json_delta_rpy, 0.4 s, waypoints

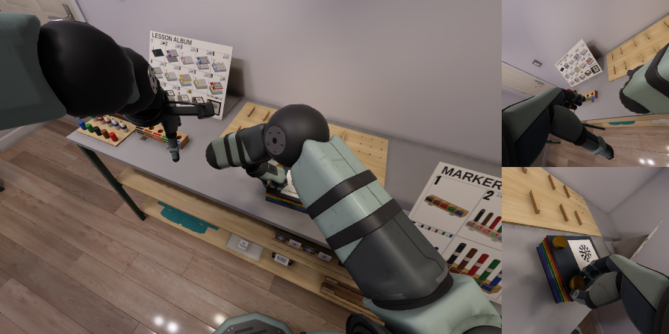R 506 -167 870, -1 0 -100, -15 -99 0, 19, tips 14 24 104, 20 57 105, 5 53 104, -9 36 48. L 475 62 1152, 0 0 -100, -100 0 0, 81, tips 13 10 103, 18 -89 104, 3 -89 105, -11 -90 102. Base. Camera 130 -16 1457, 62 -13 -77, -21 -98 0

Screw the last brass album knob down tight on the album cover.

{"right": {"position": {"x": -0.2, "y": -2.0, "z": 0.3}, "rotation": {"roll": 0.0, "pitch": 0.1, "yaw": 0.2}, "grip": 0.04, "thumb": {"thumb_x": 1.0, "thumb_y": 6.4, "thumb_z": -1.5}, "index": {"index_x": -0.6, "index_y": -5.4, "index_z": -0.9}, "middle": {"middle_x": 0.0, "middle_y": -1.6, "middle_z": 0.0}, "ring": {"ring_x": 0.0, "ring_y": -0.1, "ring_z": 0.2}}, "left": {"position": {"x": 0.2, "y": 0.1, "z": -0.1}}, "base": {"forward": 0.1, "left": 0.1, "turn_left": 0.0}}
